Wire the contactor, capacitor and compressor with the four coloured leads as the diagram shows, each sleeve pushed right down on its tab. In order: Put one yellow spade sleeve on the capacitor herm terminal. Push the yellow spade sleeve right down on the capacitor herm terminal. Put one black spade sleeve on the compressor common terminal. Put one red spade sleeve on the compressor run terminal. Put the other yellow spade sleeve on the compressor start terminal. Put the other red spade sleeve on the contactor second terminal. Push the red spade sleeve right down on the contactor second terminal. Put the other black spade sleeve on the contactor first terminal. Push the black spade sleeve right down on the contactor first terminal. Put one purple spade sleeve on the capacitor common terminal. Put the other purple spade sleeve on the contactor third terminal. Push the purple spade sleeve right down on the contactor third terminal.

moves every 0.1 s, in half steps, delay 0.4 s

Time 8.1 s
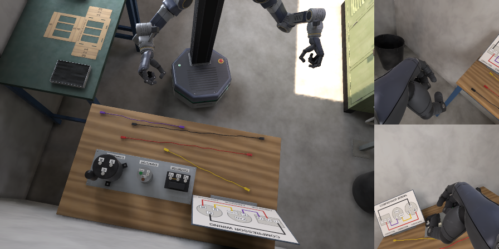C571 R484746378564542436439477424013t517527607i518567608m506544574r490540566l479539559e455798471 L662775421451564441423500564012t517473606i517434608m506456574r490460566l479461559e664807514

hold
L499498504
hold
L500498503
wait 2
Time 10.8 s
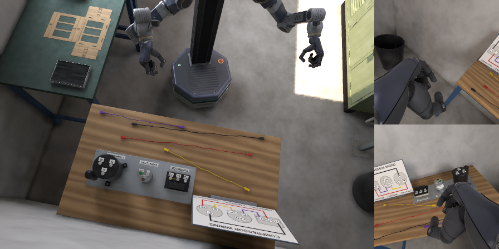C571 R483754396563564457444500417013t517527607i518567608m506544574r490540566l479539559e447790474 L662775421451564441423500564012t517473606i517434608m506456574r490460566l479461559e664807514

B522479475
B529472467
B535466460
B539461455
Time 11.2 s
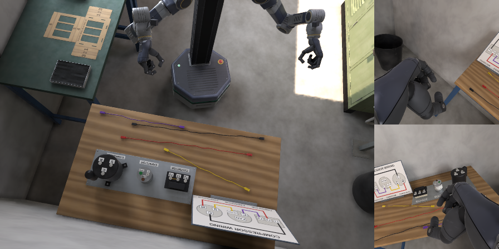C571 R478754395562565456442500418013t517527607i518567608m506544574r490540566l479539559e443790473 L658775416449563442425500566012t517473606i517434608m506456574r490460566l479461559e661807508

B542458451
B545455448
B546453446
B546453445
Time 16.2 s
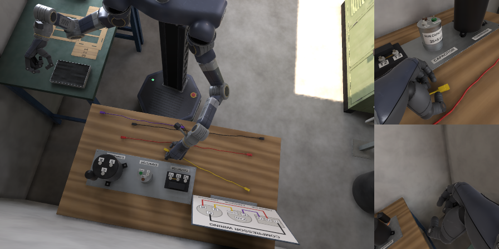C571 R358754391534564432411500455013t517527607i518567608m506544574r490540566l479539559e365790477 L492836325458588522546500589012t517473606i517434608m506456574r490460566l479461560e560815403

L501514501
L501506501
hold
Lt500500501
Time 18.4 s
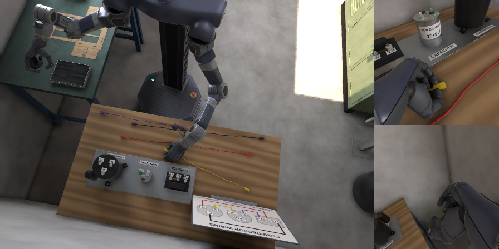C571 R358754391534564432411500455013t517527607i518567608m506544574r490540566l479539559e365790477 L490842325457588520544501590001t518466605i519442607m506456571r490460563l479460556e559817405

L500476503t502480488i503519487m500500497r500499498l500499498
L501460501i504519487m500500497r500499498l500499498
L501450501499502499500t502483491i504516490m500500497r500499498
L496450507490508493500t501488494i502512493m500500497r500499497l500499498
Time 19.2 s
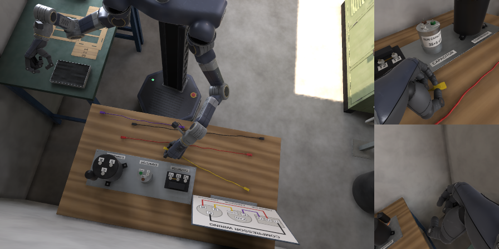C571 R358754391534564432411500455013t517527607i518567608m506544574r490540566l479539559e365790477 L490831325460590519546502589001t518466606i519443608m506456563r490458557l478459551e560814401

L455458529474520486500
L451458534474520486500
L447458535471518486500
L447460535471518486500
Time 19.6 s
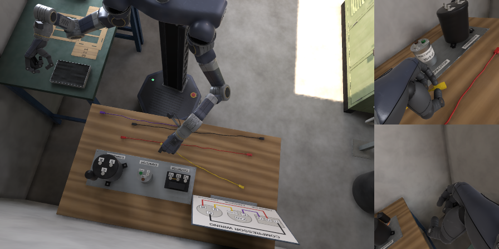C571 R358755391534564432411500455013t517527607i518567608m506544574r490540566l479539559e365790477 L484823329471596504559515580001t518466607i518443608m506455562r490457556l478458551e561812399

L446462537473520485500
L448464537474518486500e485476464
L451466534473518488500e485474464
L457470531471520486500
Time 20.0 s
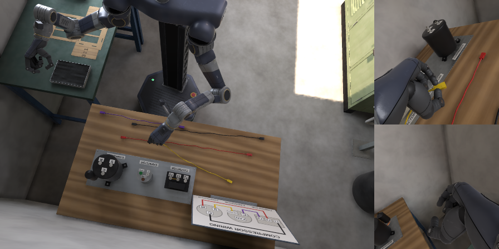C571 R358754391534564432411500455013t517527607i518567608m506544574r490540566l479539559e365790477 L472814336481597487572523566001t518466607i518443608m506455562r490457556l478458551e559809394

L462476528471520486500
L469480523474518486500
L478484517474518486500
L489490506471520486500
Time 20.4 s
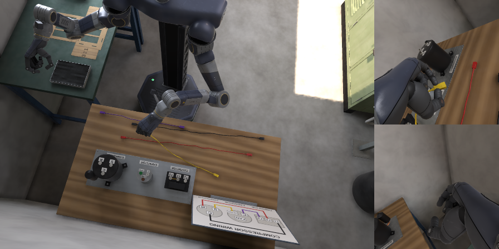C571 R358755391534564432411500455013t517527607i518567608m506544574r490540566l479539559e365790477 L461806342488594468583527549001t518466607i518443608m506455562r490457556l478458551e555804386

L498494493471520486500
L506498467473520488500
L509498442474520489500
L510498421474520489500t501488494i502512493e529466489
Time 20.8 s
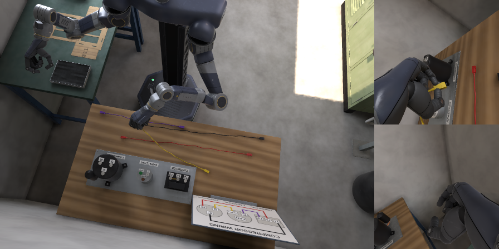C571 R358755391534564432411500455013t517527607i518567608m506544574r490540566l479539559e365790477 L456802345492587451592526531001t518466607i519443608m506455562r490457556l478458551e553801382

L511500408476520491500t501486492i503514491e527458484
L512500404476518491500t501484490i502516489e519456483
L512500404477518492500t502482489i501518487e514454480
L511500405477518492500t503479487i503520485e508450477
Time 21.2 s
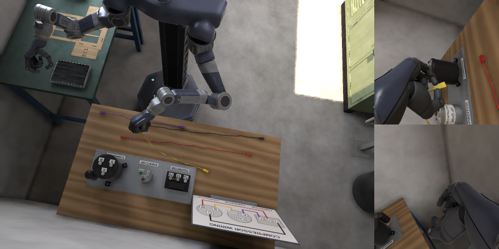C571 R358754391534564432411500455013t517527607i518567608m506544574r490540566l479539559e365790477 L457802332490575435597522511001t518466606i520443608m506455562r490457556l478458551e559795380

L512500406476518491500t504477485i505521483
L509500415474520489500
L508500425471520489500
L506508445476516491500t503479486i505520485
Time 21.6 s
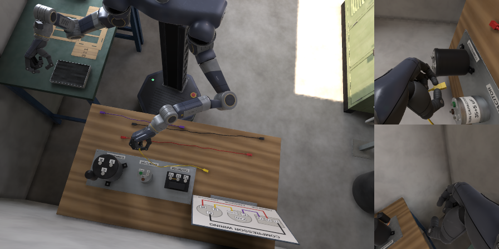C571 R358755391534564432410500455013t517527607i518567608m506544574r490540566l479539559e365790477 L459802310486564425599515494001t517465607i519443609m506455562r490457556l478458551e562785375

L501520465483512495500t502481488i504518487
L500532483491508497500t500485491i503514490m500499499r500500499
L500534494497502497500t500489494i502511493
L499522501499500499500
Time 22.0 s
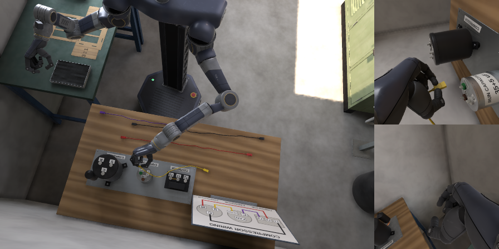C571 R358754391534564432410500455013t517527607i518567608m506544574r490540566l479539559e365790477 L460802293479550416598505479001t519466607i518443608m506455562r490457556l478458551e560776371

Lm500500501
hold
L503498503
hold
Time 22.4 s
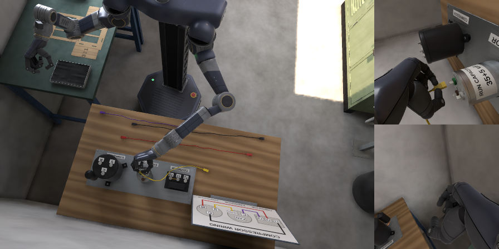C571 R358754391534564432411500455013t517527607i518567608m506544574r490540566l479539559e365790477 L459809290478547415597502476002t519466607i518443608m506454561r490457555l478458550e558781372

hold
hold
hold
L500500503497500494500e498484493
L499500504496500490500e498474490
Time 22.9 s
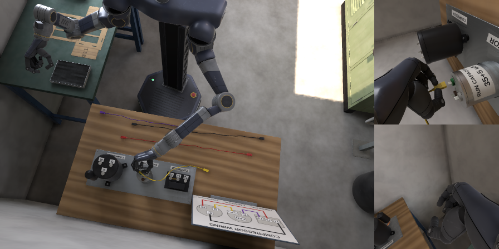C571 R358754391534564432411500455013t517527607i518567608m506544574r490540566l479539559e365790477 L459809290477547415597502476002t519466607i518443608m506454562r490457555l478458550e558781372

L499500504494500489500
L499502504494498489500
L500502503
L500504503499500499500
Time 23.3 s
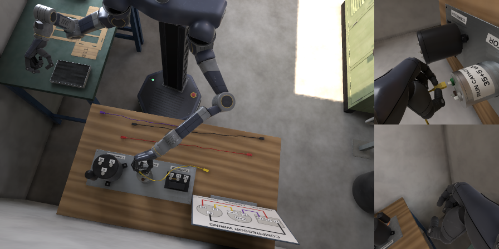C571 R358755391534564432411500455013t517527607i518567608m506544574r490540566l479539559e365790477 L459809290479547414597499476002t519466607i519443608m506454562r490457555l478458550e558778371

L501506501
L501504501
L504506501
L506510500
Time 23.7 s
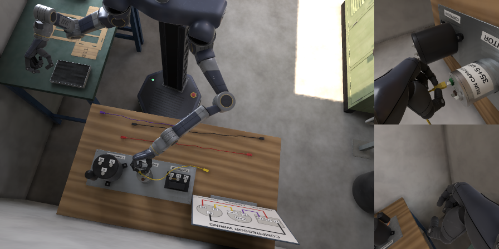C571 R358755391534564432411500455013t517527607i518567608m506544574r490540566l479539559e365790477 L459809290482545412597493477002t519466607i519443608m506454562r490457555l478458550e557776370

L507512498t500487493i503513492
L508512497t501484491i504515490
L507512498t501482489i504517488
Lt502480488i505519486
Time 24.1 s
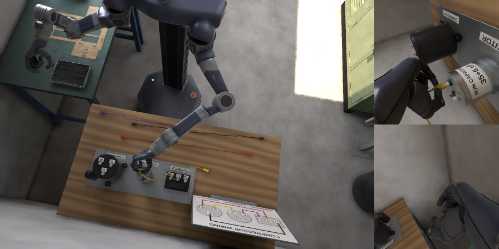C571 R358754391534564432411500455013t517527607i518567608m506544574r490540566l479539559e365790477 L459810290482544412597493476002t519466607i518443608m506454562r490457555l478458550e557777370

Lt502478486i505521484
Lt503477485
hold
hold
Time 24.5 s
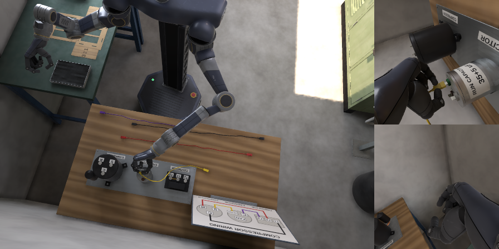C571 R358755391534564432410500455013t517527607i518567608m506544574r490540566l479539559e365790477 L459811290482544412597493476001t518466607i518443608m506454562r490457555l478458550e557778370

hold
hold
L507516498503500508500t503474482i506524480
L507520498505500515500t504472480i507526478
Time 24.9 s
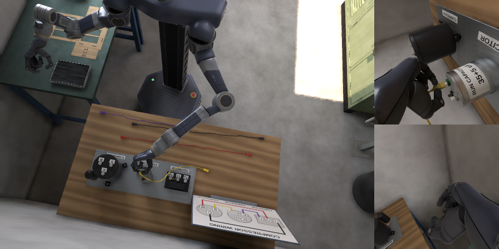C571 R358755391534564432411500455013t517527607i518567608m506544574r490540566l479539559e365790477 L459811290482544412597493476001t518465607i518443608m506454562r490457555l478458550e557778370

L508526500506500517500t504472479i507526477
L508530500507500518500
L507534501506500520500
L507534501506500517500
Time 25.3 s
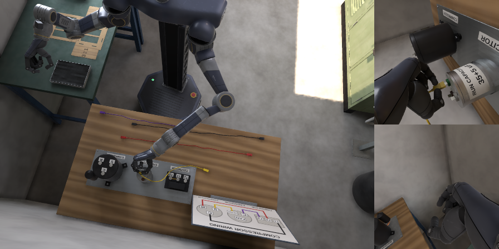C571 R358754391534564432411500455013t517527607i518567608m506544574r490540566l479539559e365790477 L459811289479544413597498476001t518465607i518443608m506454562r490457555l478458550e558781372

L507526501504500510500
hold
R503498500 Lt508475482i507529476
hold
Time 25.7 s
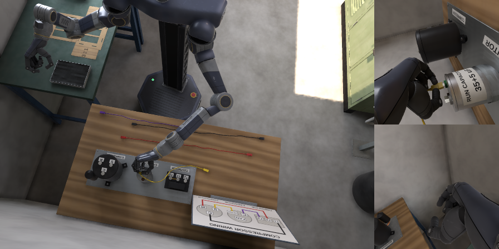C571 R358755391534564432411500455013t517527607i518567608m506544574r490540566l479539559e365790477 L459814290473544414596514476000t514463605i518441609m506454562r490457555l478458550e556793377

hold
L501510501498500490500
L500506503498500482500e511448474
L497504503495500479500
L496500504495500479500
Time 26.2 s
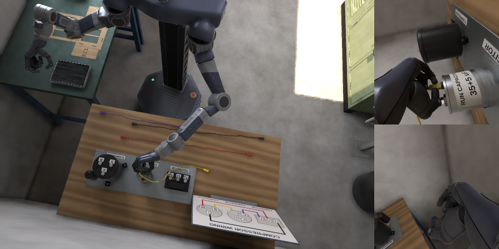C571 R358754391534564432411500455013t517527607i518567608m506544574r490540566l479539559e365790477 L460814290471544415596517477000t514462605i518440609m506454562r490457555l478458550e556795378

L496496504495502479500e498432470
L494494503497502480500
L496494504498500487500
L496494504
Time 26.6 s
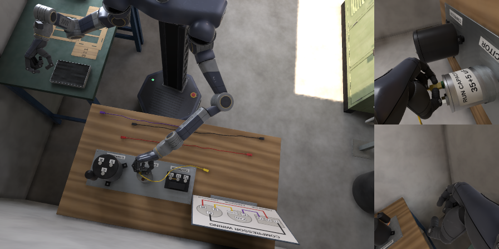C571 R358754391534564432411500455013t517527607i518567608m506544574r490540566l479539559e365790477 L460814290477544413597505477000t515463605i518441609m506454562r490457555l478458550e558782372

hold
hold
L499502504500500508500
L500508503502500518500
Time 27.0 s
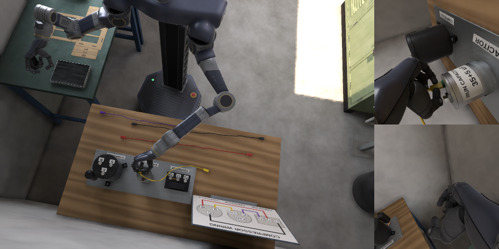C571 R358754391534564432411500455013t517527607i518567608m506544574r490540566l479539559e365790477 L459814290482545413597493476001t516463606i519441609m506454562r490457555l478458550e557774369

L503514503505500521500
L504520501506500520500
L506526500506502520500
L508532500506502517500
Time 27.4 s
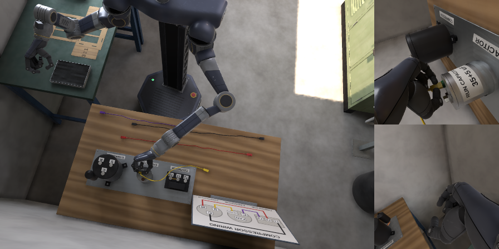C571 R358754391534564432411500455013t517527607i518567608m506544574r490540566l479539559e365790477 L459814290480545413597497477001t516463606i519441609m506454562r490457555l478458550e558778371

L507532501504500510500
hold
L504526498
hold
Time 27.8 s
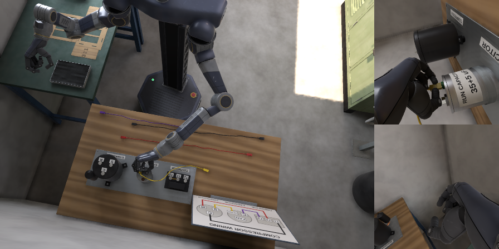C571 R358754392534564431410500455013t517527607i518567608m506544574r490540566l479539559e365790477 L460814290472543414596514476000t514462605i518440609m506454562r490457555l478458550e556794378

hold
L501520499500500489500
L499512501498500479500
L496506502498500476500e512420462
L496500502497500477500e502412460
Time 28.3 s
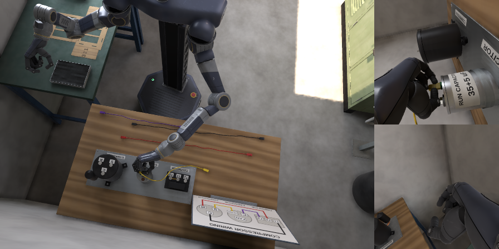C571 R358755392534564431411500455013t517527607i518567608m506544574r490540566l479539559e365790477 L460815290471543414596518477000t512461604i518440609m506454562r490457555l478458550e555795379

L494496503497502477500
L493490504495502479500
L493490504
Lt506475480
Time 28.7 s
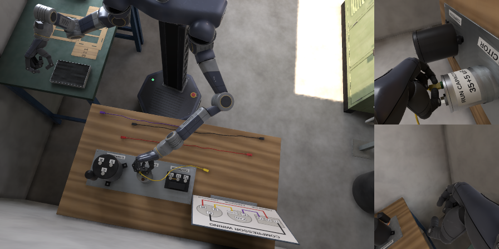C571 R358755391534564432411500455013t517527607i518567608m506544574r490540566l479539559e365790477 L460815290477545414597505477000t514462605i518440609m506454562r490457555l478458550e558779371

L494494503499500499500
hold
hold
L496500504t504479486i505523484
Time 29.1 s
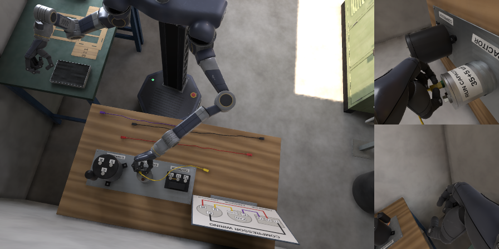C571 R358754391534564432411500455013t517527607i518567608m506544574r490540566l479539559e365790477 L460814290482545413597493476000t516463606i519441609m506454562r490457555l478458550e557771368

L497504506t501492496i501509496
L497504506t500501500i500499500
Lt501502500i501497500
Lt501503500i500495500
